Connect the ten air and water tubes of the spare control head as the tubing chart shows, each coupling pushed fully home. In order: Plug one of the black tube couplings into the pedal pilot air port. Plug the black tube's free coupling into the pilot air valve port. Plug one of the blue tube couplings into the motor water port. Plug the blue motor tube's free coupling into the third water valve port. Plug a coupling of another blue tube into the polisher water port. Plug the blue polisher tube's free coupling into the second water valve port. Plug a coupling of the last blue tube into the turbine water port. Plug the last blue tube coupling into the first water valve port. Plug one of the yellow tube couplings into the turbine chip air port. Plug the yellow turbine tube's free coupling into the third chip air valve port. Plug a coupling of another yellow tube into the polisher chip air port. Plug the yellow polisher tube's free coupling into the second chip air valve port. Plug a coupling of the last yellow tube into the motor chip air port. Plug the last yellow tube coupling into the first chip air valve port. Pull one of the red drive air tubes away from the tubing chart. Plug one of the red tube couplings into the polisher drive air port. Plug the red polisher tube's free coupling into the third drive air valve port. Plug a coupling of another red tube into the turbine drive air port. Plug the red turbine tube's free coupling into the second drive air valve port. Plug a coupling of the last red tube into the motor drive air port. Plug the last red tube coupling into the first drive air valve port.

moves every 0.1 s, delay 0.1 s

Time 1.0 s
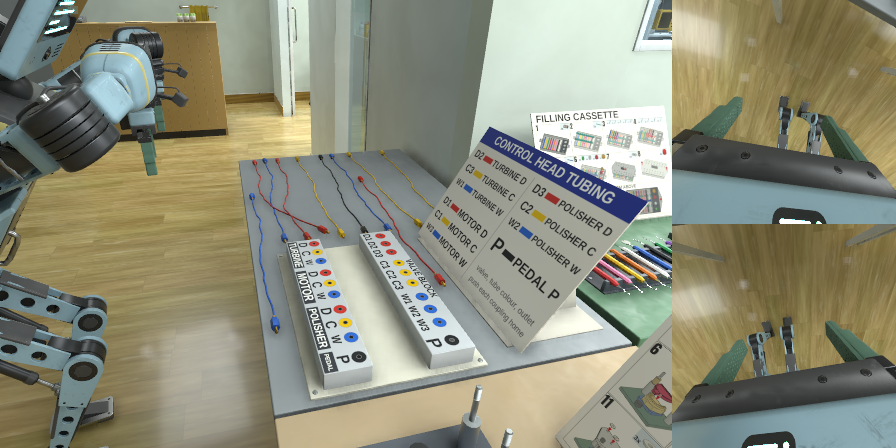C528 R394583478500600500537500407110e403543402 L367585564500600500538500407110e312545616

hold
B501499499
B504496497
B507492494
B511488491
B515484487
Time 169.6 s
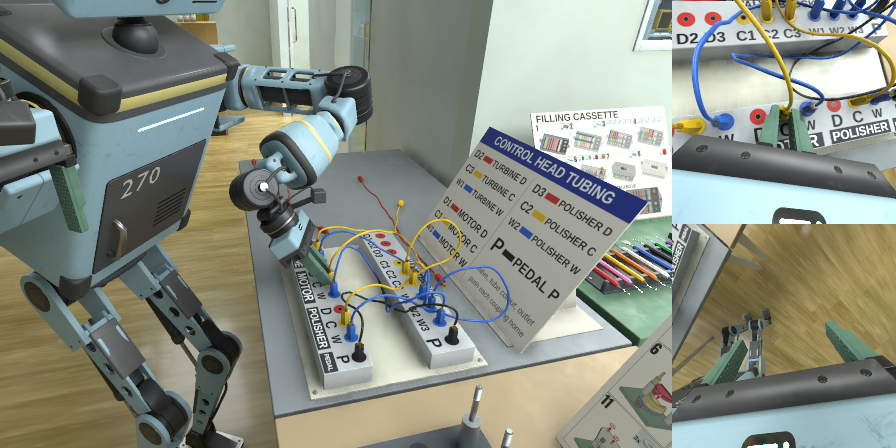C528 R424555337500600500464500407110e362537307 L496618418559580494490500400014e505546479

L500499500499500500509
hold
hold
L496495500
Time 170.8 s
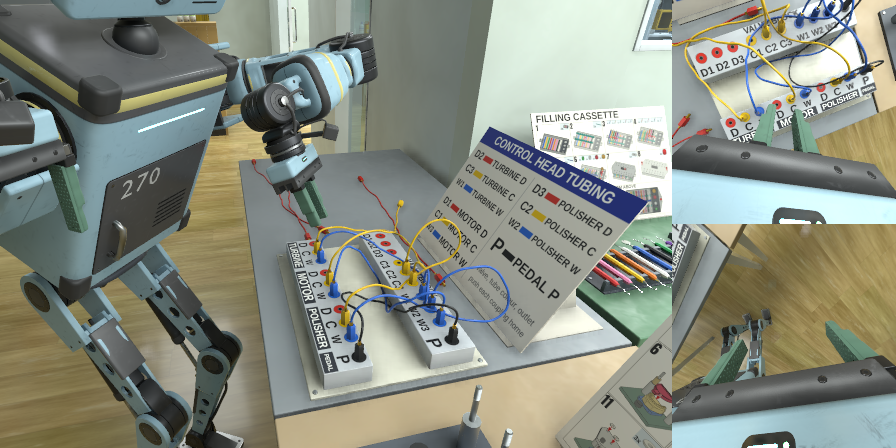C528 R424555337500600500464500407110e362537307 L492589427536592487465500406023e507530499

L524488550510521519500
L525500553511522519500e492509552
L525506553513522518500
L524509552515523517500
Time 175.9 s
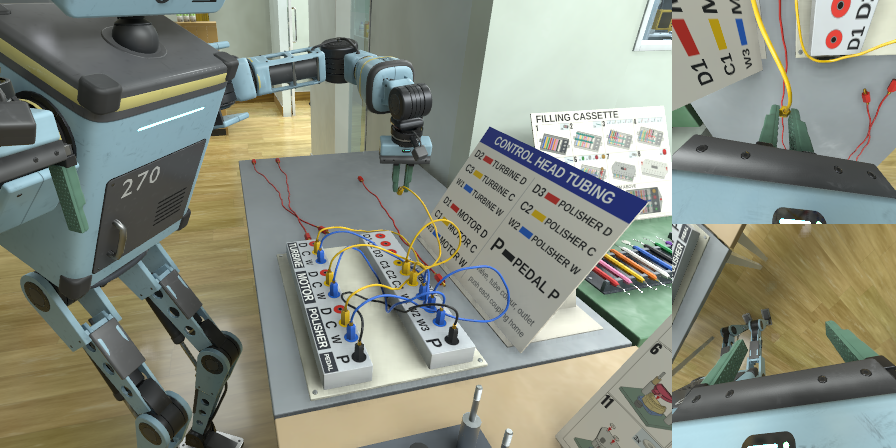C528 R424555337500600500464500407110e362536308 L537601484501599511400501499014e499537544

L500499438468489497500e500511502
L495498437469490496500e500511502
L485495438470490495500e499511503
L479503448476492495500
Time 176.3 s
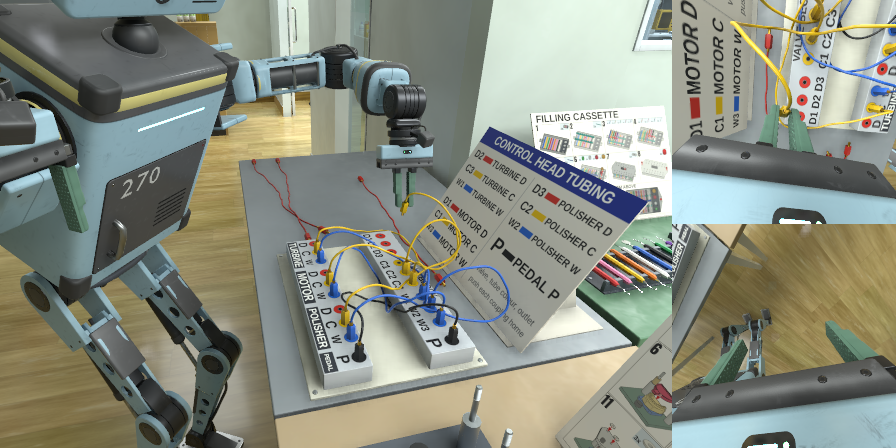C528 R424555337500600500464500407110e362537307 L535600458506594467401500483014e499541545

L481519463484495496500
L486533478492498498500
L492533489496499499500
L496524496
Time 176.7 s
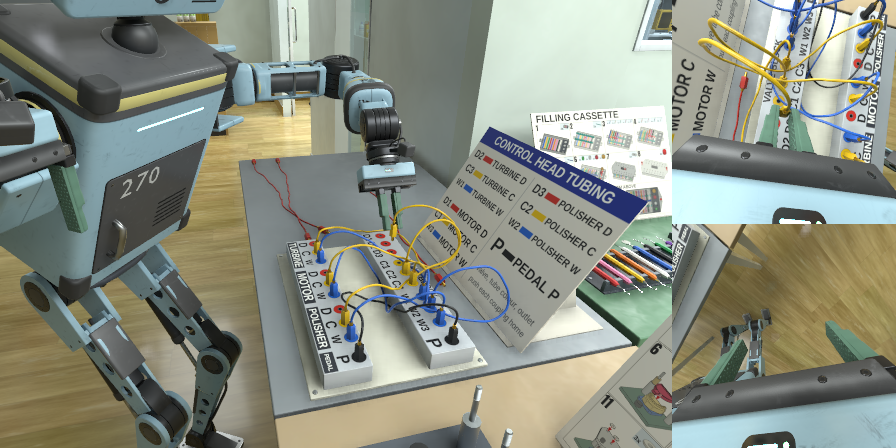C528 R424555337500600500464500407110e362536307 L528606442514583446403500475014e500548545

L499512499
hold
hold
hold
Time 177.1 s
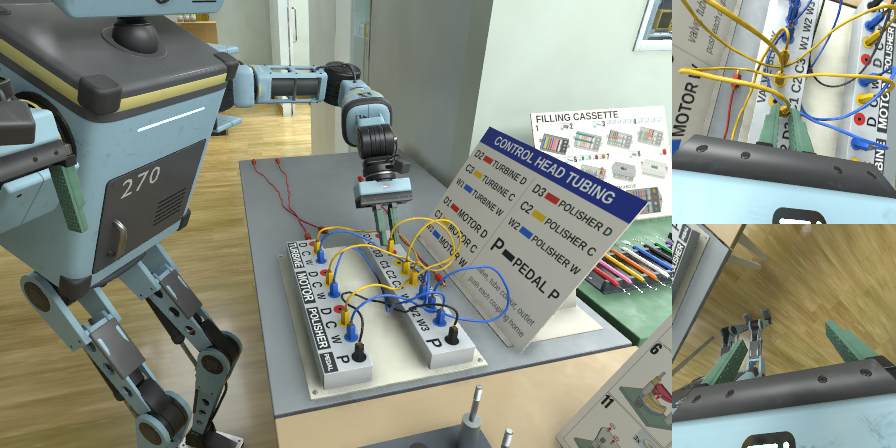C528 R424555337500600500464500407110e362536307 L527612440515582445403500475014e500551544

hold
L499503499499500500500
L499505498497500500500
L501504494
L504501490
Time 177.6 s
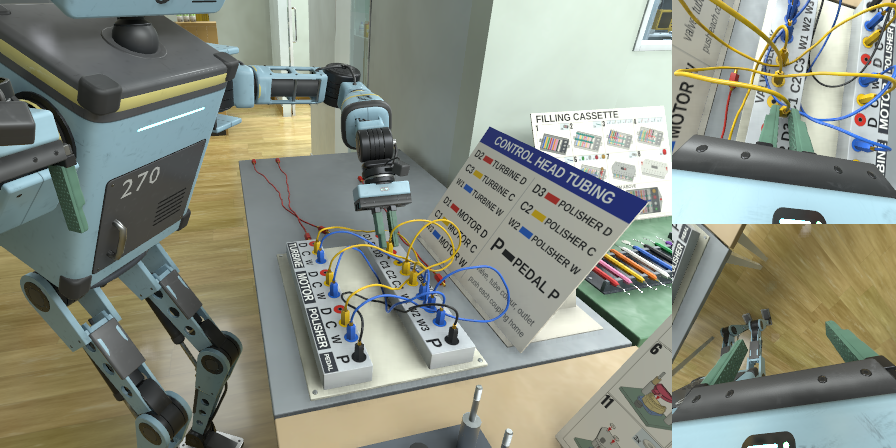C528 R424555337500600500464500407110e362536307 L527613440515581443403500475014e500552544

L506500489
L507500491
L508500497
L510500502e501496499
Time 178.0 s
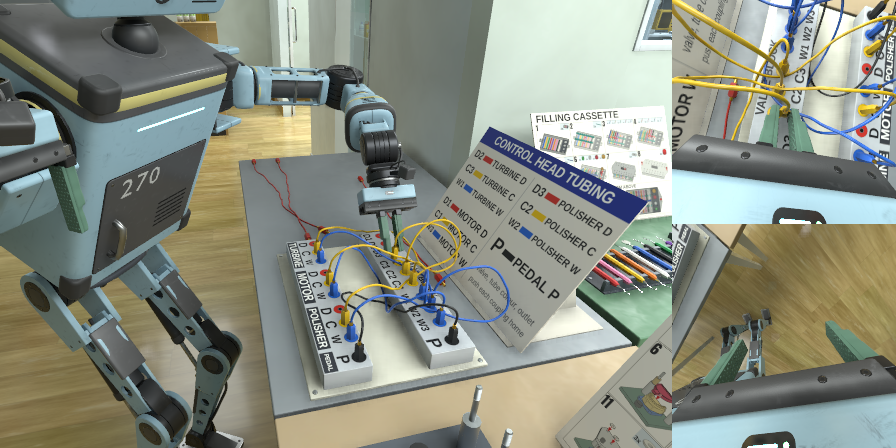C528 R424555337500600500464500407110e362536307 L529613436514581443403499475014e502552540

L507499504
hold
L500500500
hold
hold
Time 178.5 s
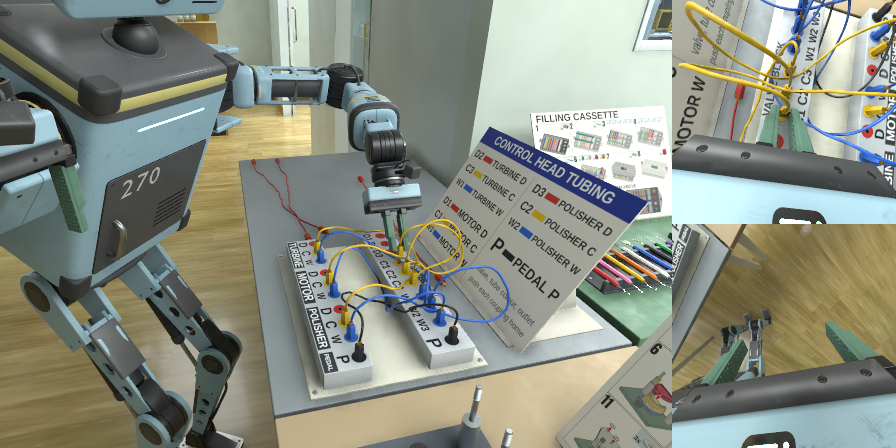C528 R424555337500600500464500407110e362537307 L531613437515581443403500475014e502551540

hold
L500493501
L500487501
L499486497
L498491492
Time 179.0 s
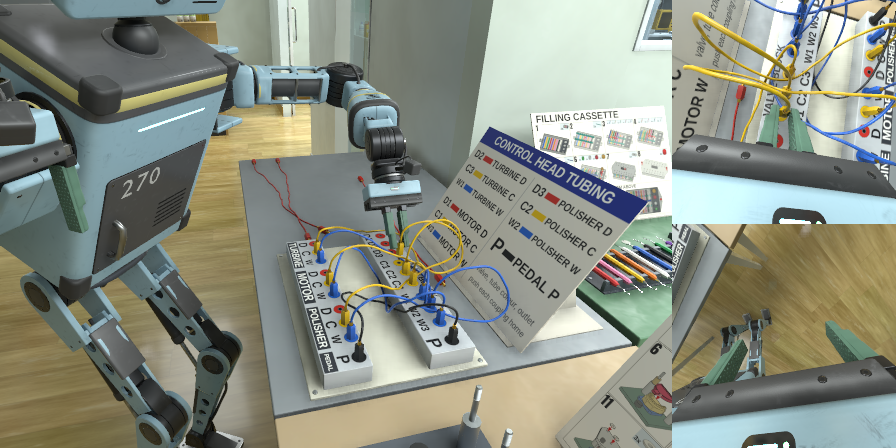C528 R424555337500600500464500407110e362537307 L531611437515581443403500475014e502550541

L497499489
L497506490
L498512494
L501513500
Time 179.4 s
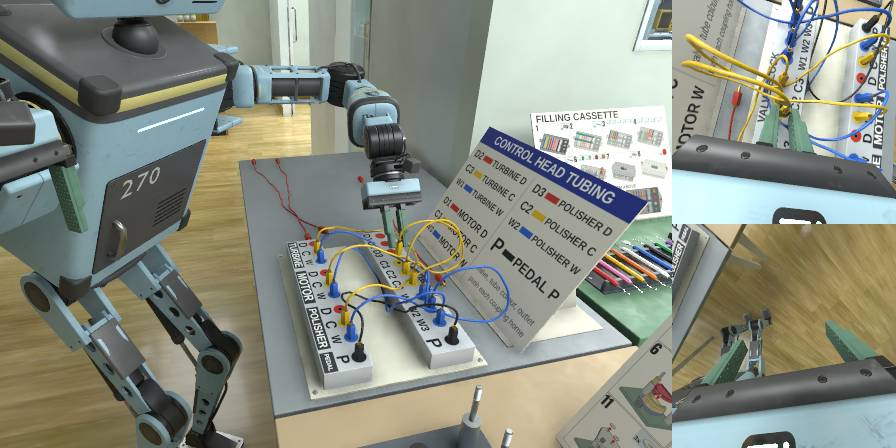C528 R424555337500600500464500407110e362537307 L530610433514581443403500475014e503550538

L503509507
L505503513
L506500516
L506500517
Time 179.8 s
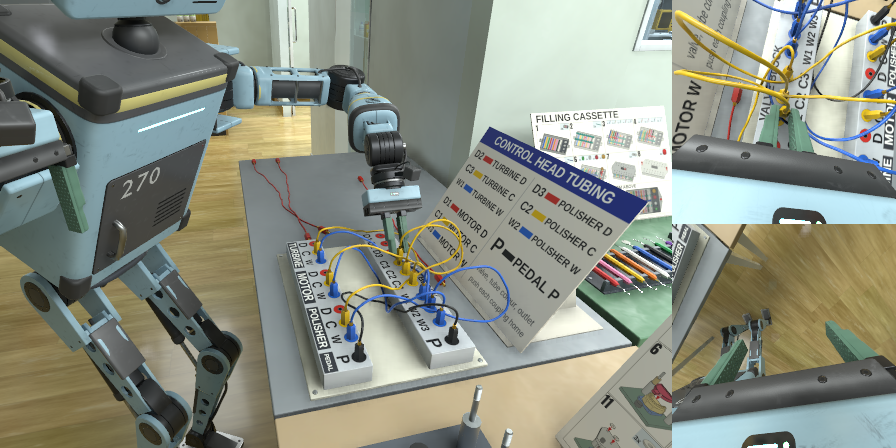C528 R424555337500600500464500407110e362537307 L531613435515581443403500475014e502552539

L506500517
L505500513e496496509
L501499503
L496498492
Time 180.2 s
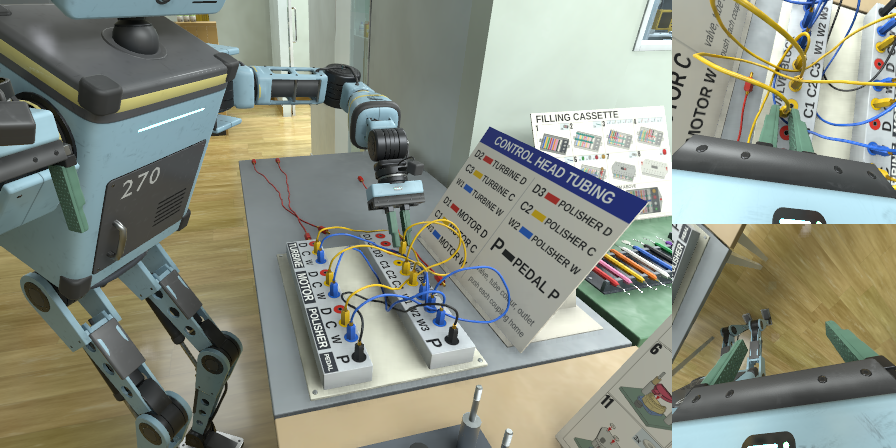C528 R424555337500600500464500407110e362537307 L534613442515581443403500475014e500552544

L493498485
L494498484
L497499490
L499500497
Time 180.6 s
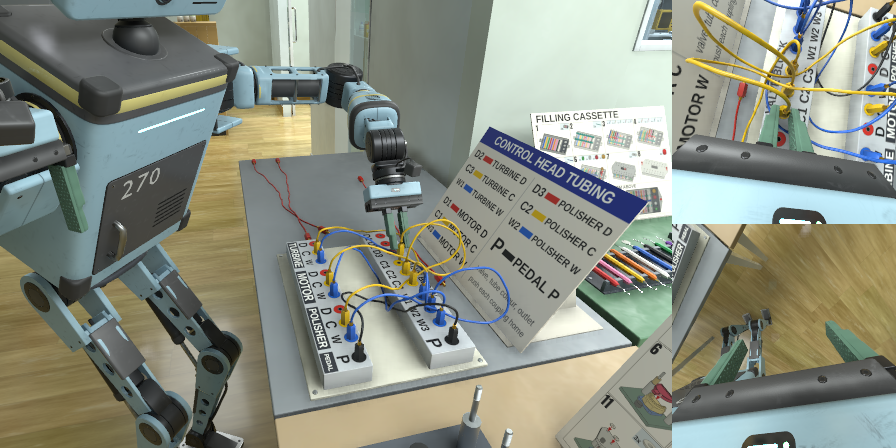C528 R424555337500600500464500407110e362537307 L532613437515581443403500475014e502551541

hold
hold
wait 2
L500501501
L500502501
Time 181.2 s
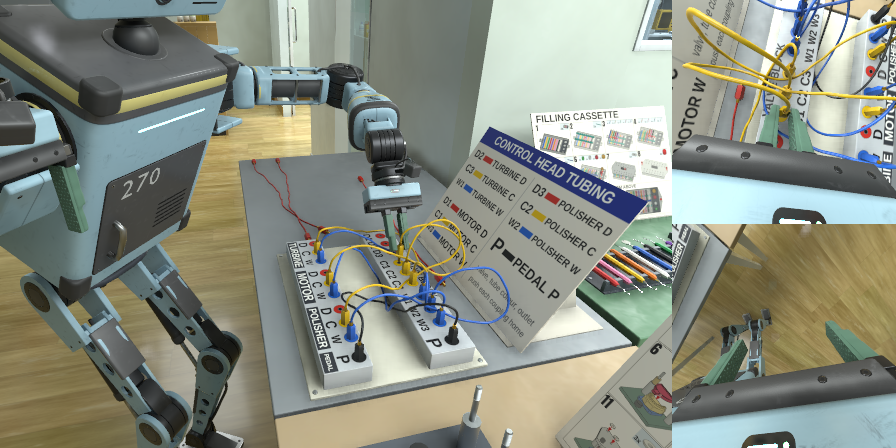C528 R424555337500600500464500407110e362537307 L531613437515581443403500475014e502551540

L500504501
L500507500
L499509500
L499510501501500501500
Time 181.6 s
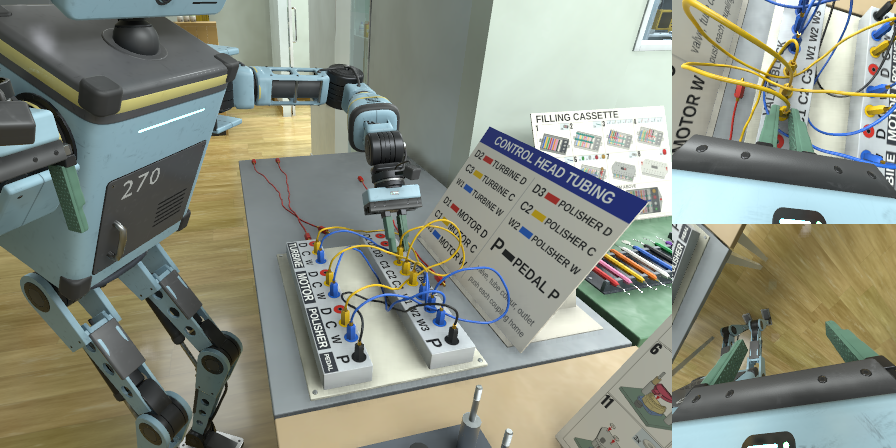C528 R424555337500600500464500407110e362537307 L532614437515581443403500475014e502552540

hold
L499506500
hold
hold
L498513502502500501500
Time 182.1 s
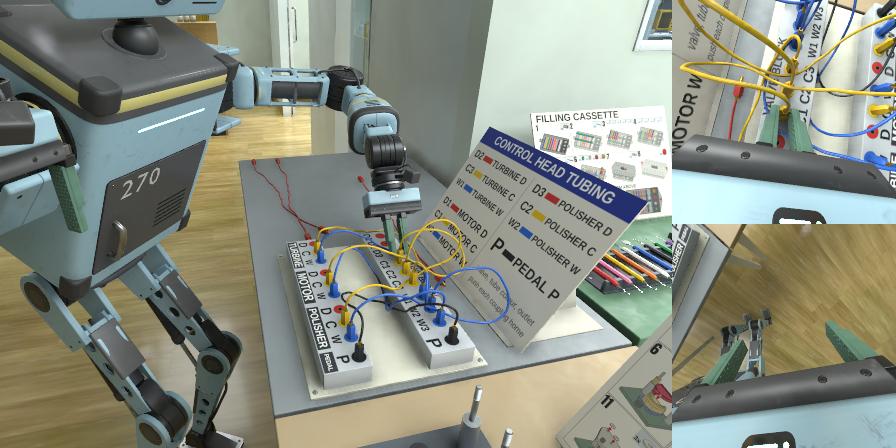C528 R424555337500600500464500407110e362537307 L532616437515581443403500475014e502553540

L497519503503500502500
L497519503
L498513502
L499506501502501501500
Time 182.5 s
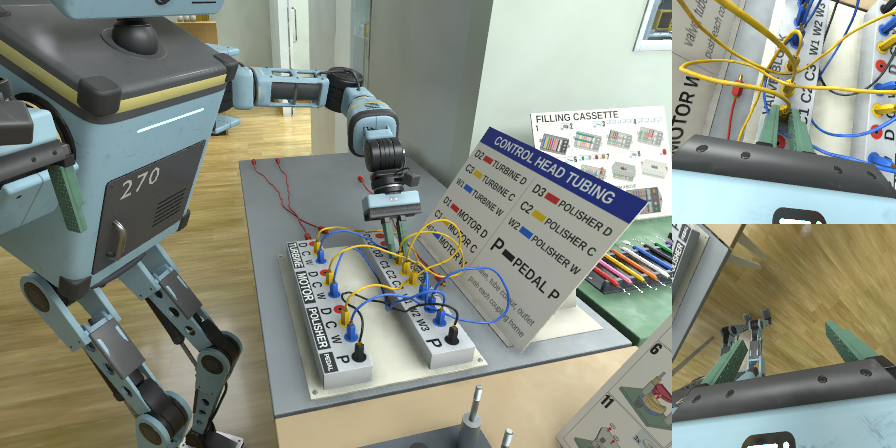C528 R424555337500600500464500407110e362537307 L532617437515581443403500474015e502554540

L500500499500501500500
L500498499
hold
hold
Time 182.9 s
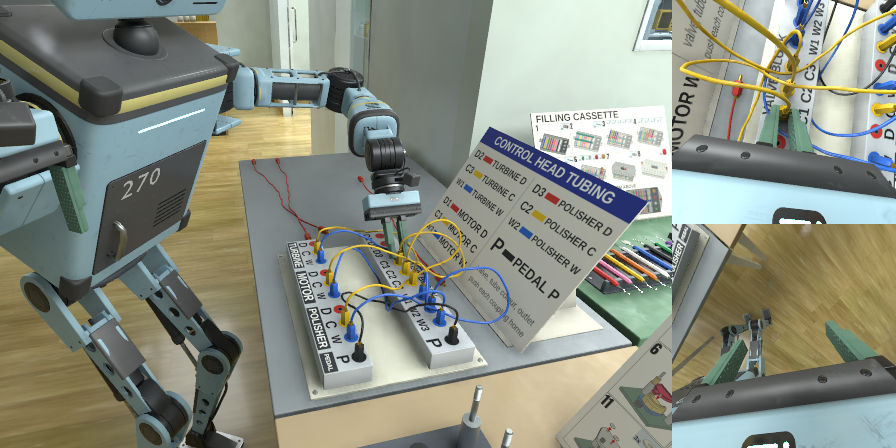C528 R424555337500600500464500407110e362537307 L532617437514581443403499475014e502554540

hold
L500498499499500500510
L500498499499500500509
hold
hold
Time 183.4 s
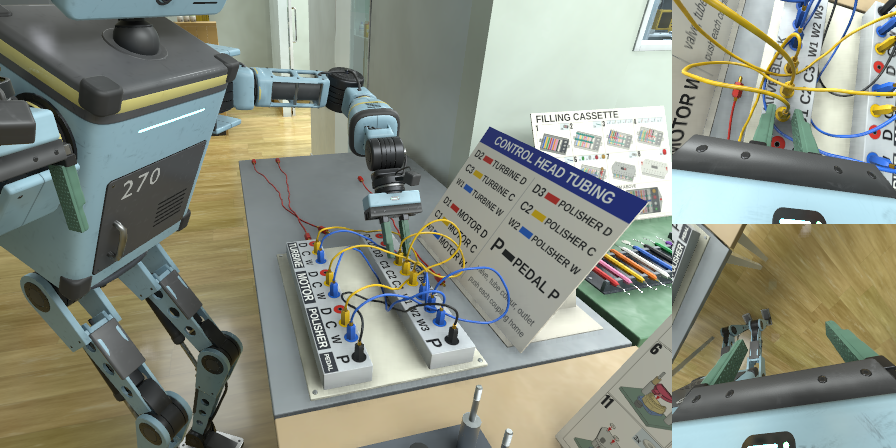C528 R424555337500600500464500407110e362537307 L532617437514580442403499475023e502554540

L499496504e499493503
L497486511e495489512
L496477516502495500500
L496474519505486501500
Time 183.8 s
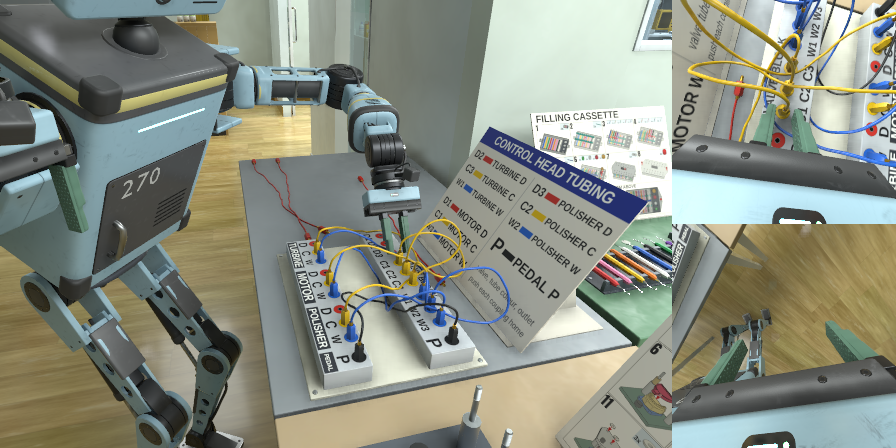C528 R424555337500600500464500407110e362537307 L531614439514580442403499475023e501551542

L498472519507477502500
L499473519508471504500
L500477521508468506500
L501483524508467507500e502482494
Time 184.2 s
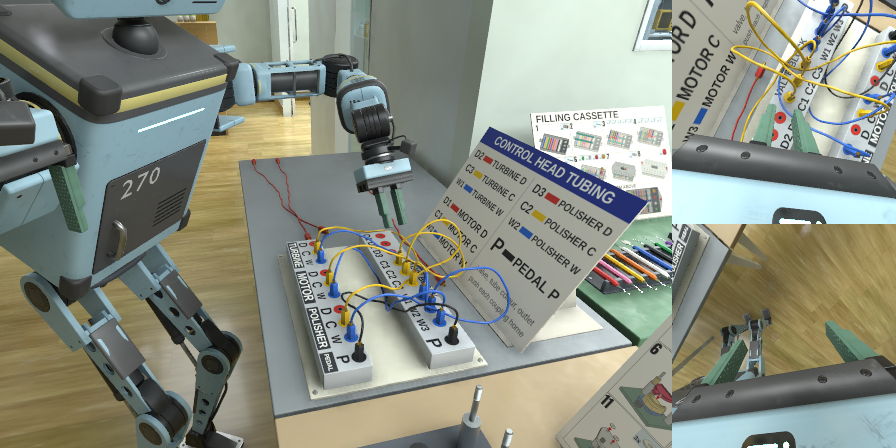C528 R424555337500600500464500407110e362537307 L530602447527586456415500447023e499545546

L501489527508467508500
L501494528507467509500
L501498529506467510500
L501500528504467510500
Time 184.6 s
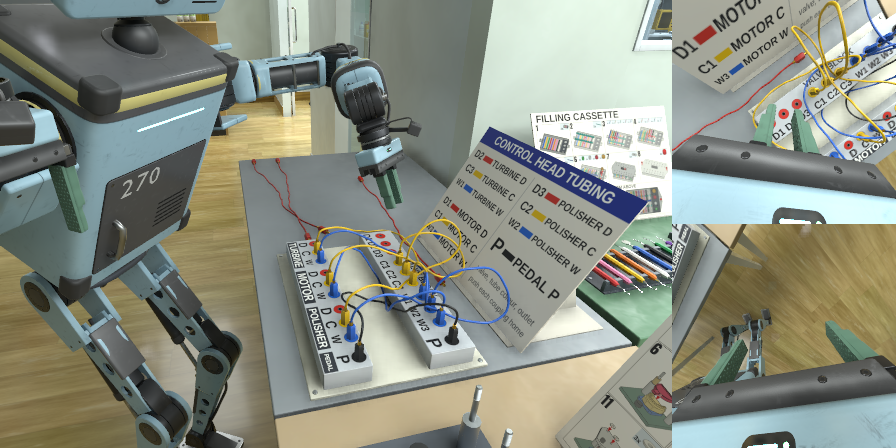C528 R424555337500600500464500407110e362537307 L530597458532593481450499414023e500539544

L500501527503467510500
L500501526502467510500e499497501
L500501526501467511500e497496505
L500502526499467511500
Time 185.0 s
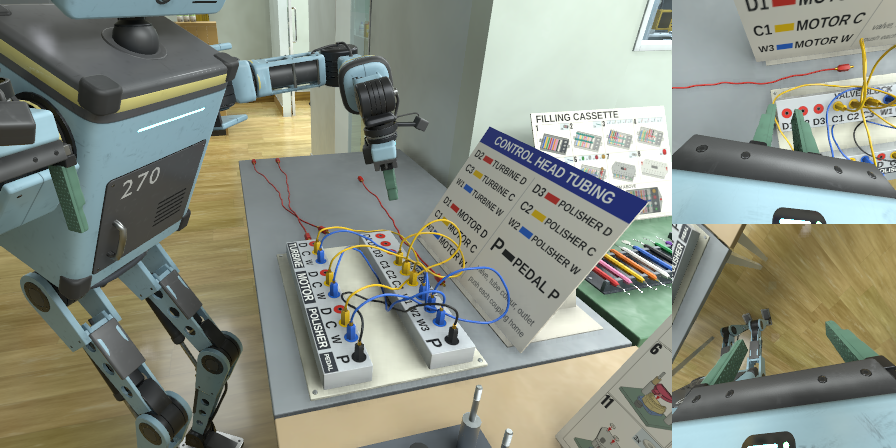C528 R424555337500600500464500407110e362537307 L531597470522597499497499400023e499539545

L500503526497467510500
L500503526497467510500
L501503526495467509500
L501503526494468508500
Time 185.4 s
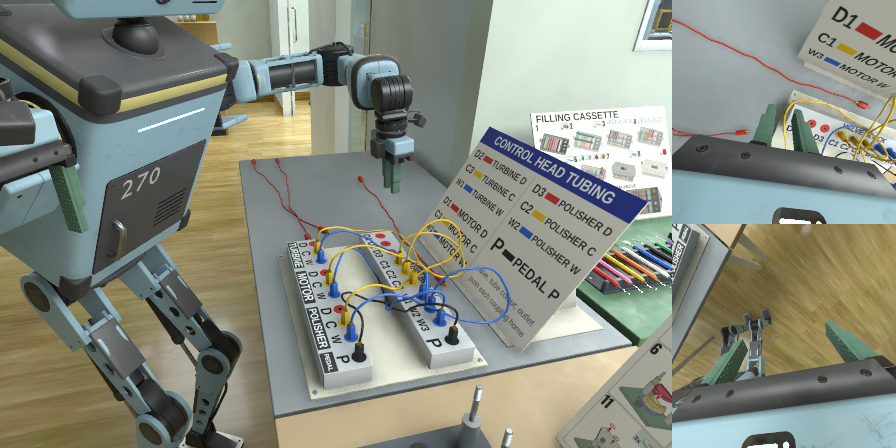C528 R424555337500600500464500407110e362537307 L531598481506600502545500411023e496540550

L500505527493468508500e484504522
L500506527492467507500e481503524
L501507527491467505500
L501510527491468505500
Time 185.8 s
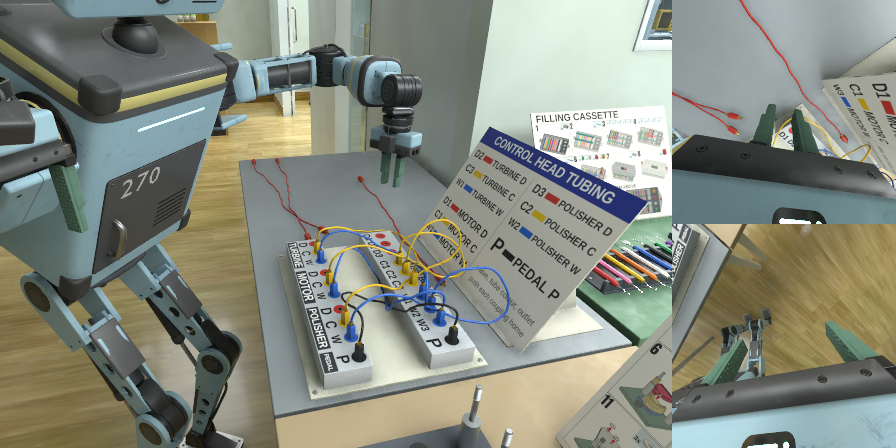C528 R424555337500600500464500407110e362537307 L531600492495600492582499442023e490542560

L501514525491468504500
L501519524490467502500
L502522520490469500500
L503525516491471500500
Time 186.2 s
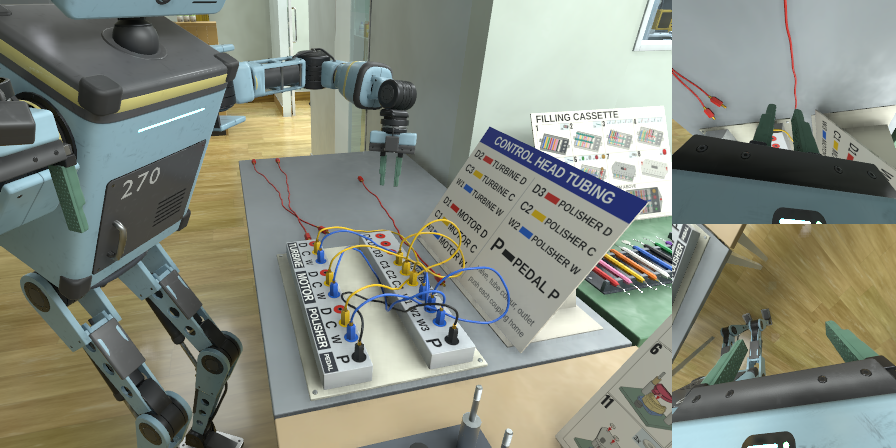C528 R424555337500600500464500407110e362537307 L532606503497597475599500487023e479546570

L503526510493477499500
L502526506495484499500
L502519503497492499500
L501509501
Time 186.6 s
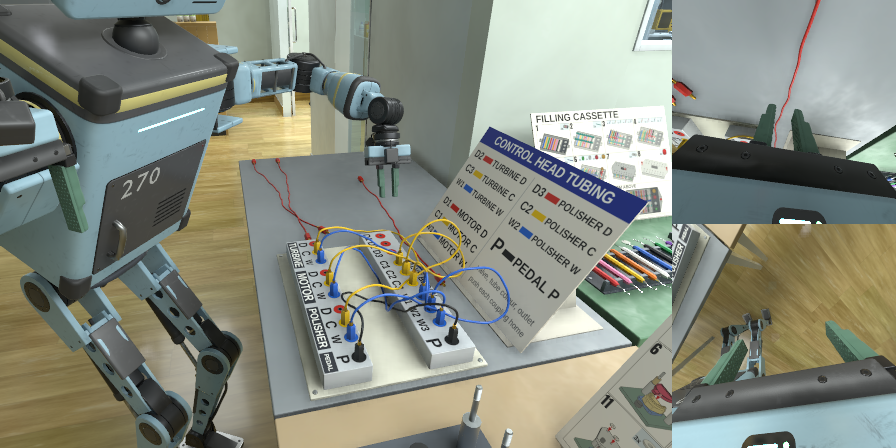C528 R424555337500600500464500407110e362537307 L533617508508594466598500522023e472549576

hold
L500500500500500500500
hold
L502502494
L504506483
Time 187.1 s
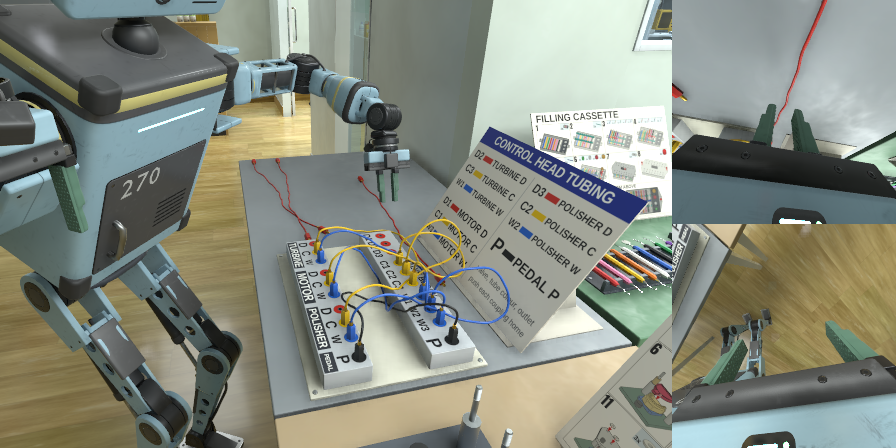C528 R424555337500600500464500407110e362537307 L533619509509593465597500525023e471549576

L507511472
L509517467e526503480
L507518473e522502482
L504514485
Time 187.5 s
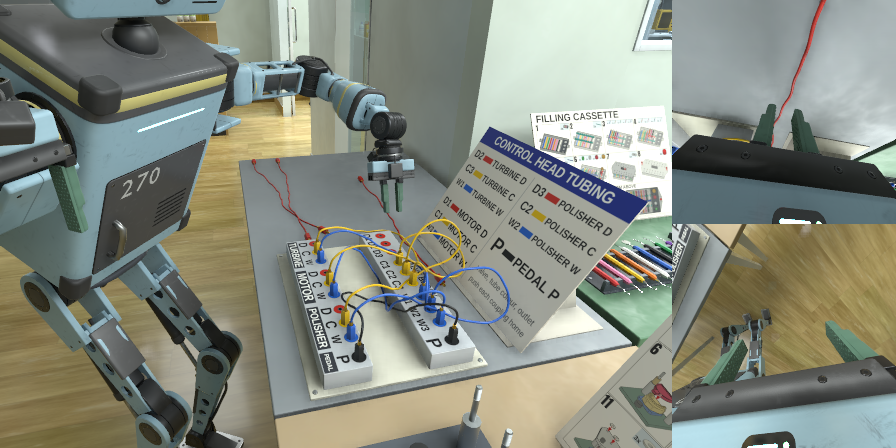C528 R424555337500600500464500407110e362537307 L536624498508593465597500524023e479551570

L501511496
L500508500
L500506500
hold
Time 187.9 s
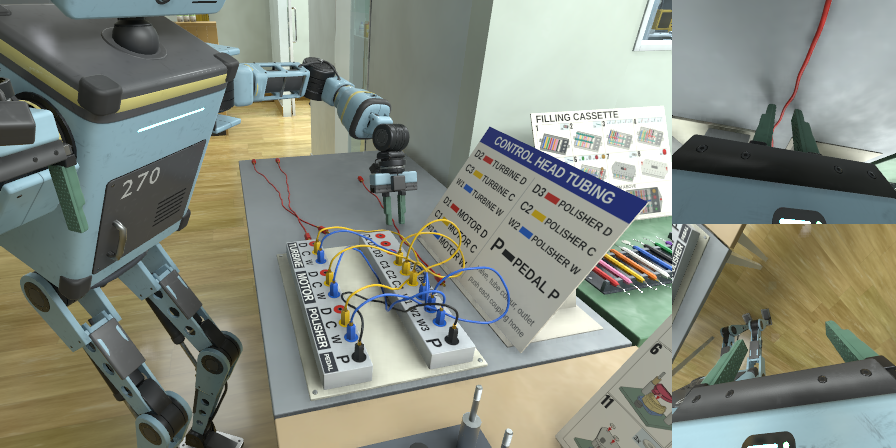C528 R424555337500600500464500407110e362537307 L537629495509593465597500525023e483552567

hold
L500500500500500500477
hold
hold
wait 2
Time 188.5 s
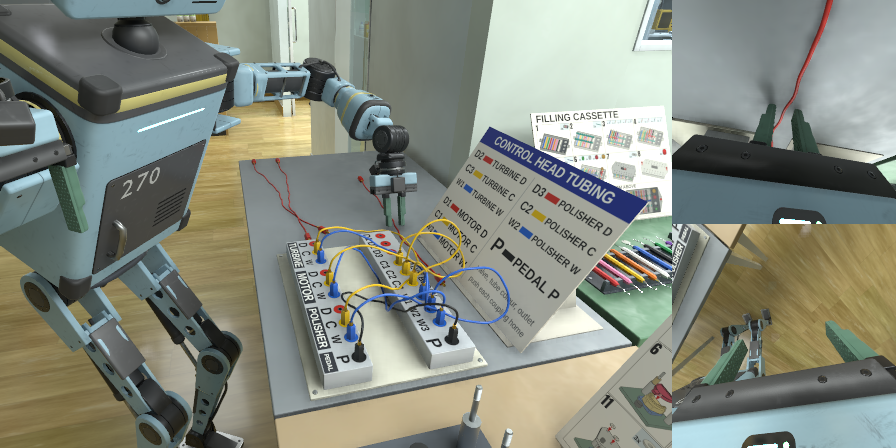C528 R424555337500600500464500407110e362537307 L537629494509593465597500525022e483552567

hold
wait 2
L499500501
L497498509
L495496519
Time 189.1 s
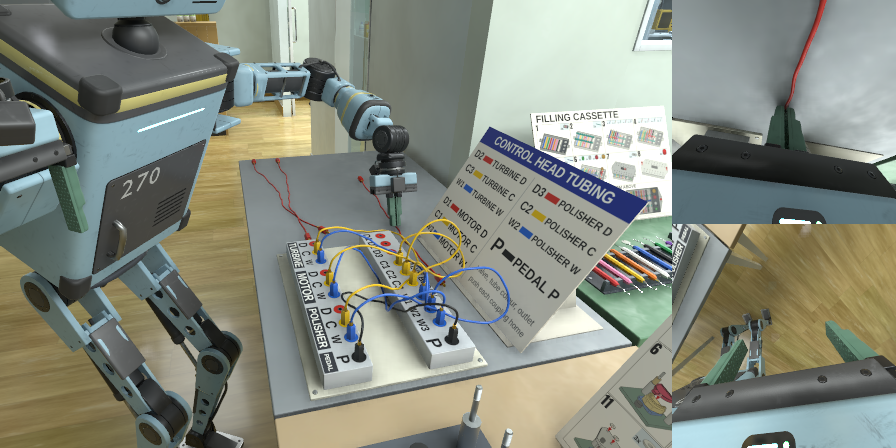C528 R424555337500600500464500407110e362537307 L537629495509593465597500525002e483552567

L492495530
L490496537
L489498541
L489500542
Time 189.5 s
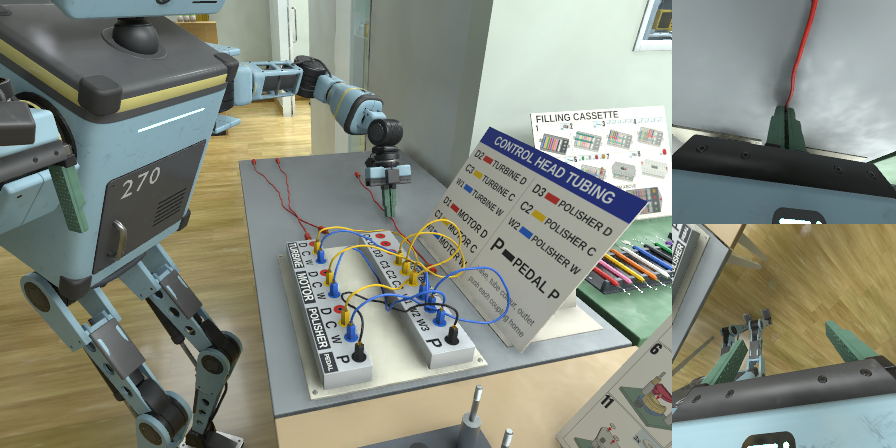C528 R424555337500600500464500407110e362537307 L534628506509593465597500525002e475551574

L489501542
L489501542
L489501542
L489501542
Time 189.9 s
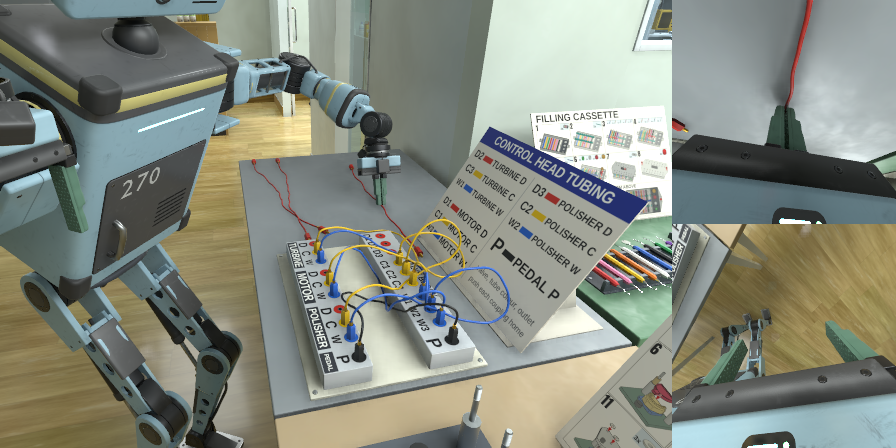C528 R424555337500600500464500407110e362537307 L529628524509593465597500525002e463549581

L489501540
L490501539
Re500499500 L492501532e483501506
L494501522
